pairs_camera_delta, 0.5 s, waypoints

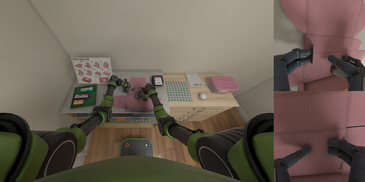R 51 95 995, 2 53 85, 100 2 -3, 40, tips 0 -29 129, 12 28 131, -12 28 131. L -72 3 985, 32 48 82, 95 -13 -29, 41, tips 0 29 130, 12 -28 131, -12 -29 132. Base. Head 0 57. Camera 1753, 0 -54 -84

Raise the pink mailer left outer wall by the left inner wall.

R: position x=+1 y=+9 z=+7 rotation rx=-0.3 ry=+1.0 rz=-0.8 grip=+9 thumb thumb_x=+0 thumb_y=-9 thumb_z=+5 index index_x=+0 index_y=+0 index_z=+0 middle middle_x=+0 middle_y=+0 middle_z=+0 | L: position x=-104 y=+21 z=-36 rotation rx=-1.4 ry=-8.5 rz=+5.0 grip=-1 thumb thumb_x=+0 thumb_y=+0 thumb_z=+1 index index_x=+0 index_y=-1 index_z=+0 middle middle_x=+0 middle_y=+0 middle_z=-1 | base forward=+0 left=-1 turn_left=+0.0 | head pan=+0.1 tilt=+0.0
